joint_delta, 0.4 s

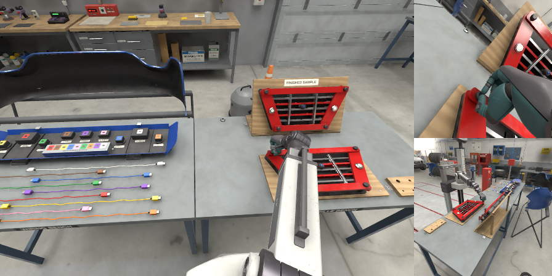R joints 26 83 31 20 -51 -35, 615 -209 61, 0 -1 -100, 100 1 0, 0, tips 17 37 104, 20 54 103, 6 36 87, -8 31 78, -18 32 70. Torso joints 695. Base. Head -3 47. Camera 33 166 803, 68 -4 -73, -5 -100 0

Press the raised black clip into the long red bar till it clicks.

R499486502503513495500t500504500i500500500m500500500r500500500l500500500
